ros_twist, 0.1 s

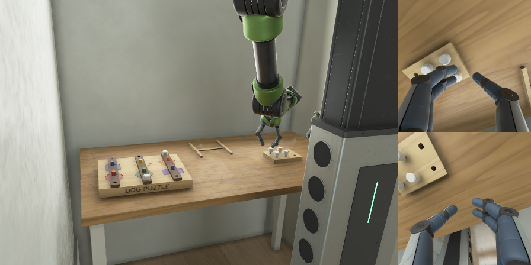R 374 -279 102, 0 1 -100, -29 -96 -1, 27, tips 0 -22 145, 12 21 146, -12 22 146. L 504 -106 76, 0 0 -100, 52 85 1, 28, tips 0 23 145, 12 -22 147, -12 -22 147. Base. Camera -706 629 563, 90 -30 -31, -30 -95 4

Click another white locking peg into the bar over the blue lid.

right_twist: {linear: {x: -0.003, y: 0.004, z: 0.002}, angular: {x: 0.00, y: 0.00, z: 0.00}}
right_gripper: {position: 0.027}
right_thumb: {thumb_x: 0.000, thumb_y: 0.000, thumb_z: 0.000}
right_index: {index_x: 0.000, index_y: 0.000, index_z: 0.000}
right_middle: {middle_x: 0.000, middle_y: 0.000, middle_z: 0.000}
left_twist: {linear: {x: -0.002, y: 0.003, z: 0.002}, angular: {x: 0.00, y: 0.00, z: 0.00}}
left_gripper: {position: 0.028}
left_thumb: {thumb_x: 0.000, thumb_y: 0.000, thumb_z: 0.000}
left_index: {index_x: 0.000, index_y: 0.000, index_z: 0.000}
left_middle: {middle_x: 0.000, middle_y: 0.000, middle_z: 0.000}
cmd_vel: {linear: {x: 0.019, y: -0.182}, angular: {z: 0.00}}
